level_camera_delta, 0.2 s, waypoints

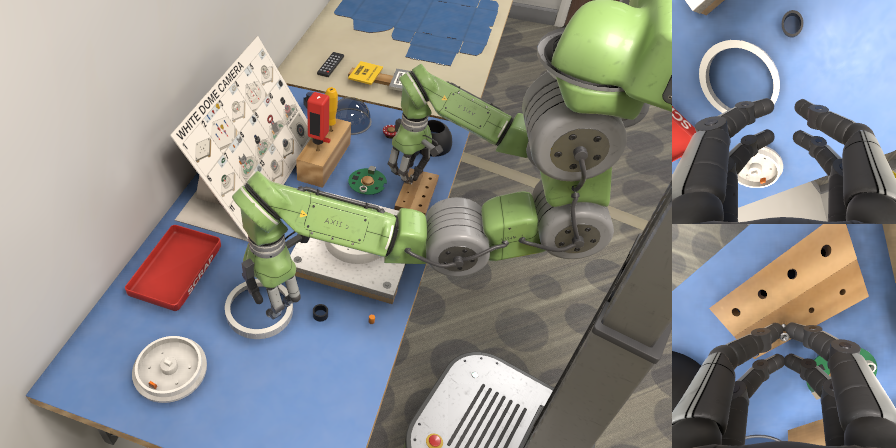R 195 1005 1130, 0 100 -1, -77 0 -64, 0, tips 18 -8 147, 18 9 147, -18 7 146, -18 -7 147. L -100 911 673, 0 100 0, 63 0 -78, 19, tips 18 18 146, 18 -18 146, -18 -18 146, -18 18 146. Base. Camera 1042, 1 72 69, 100 -2 0

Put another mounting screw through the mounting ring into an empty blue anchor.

R500486500500500500499t500503499i500496499m500499499r500501499 L500500500500500500501t500500500i500499500m500500500r500501500 B500500500
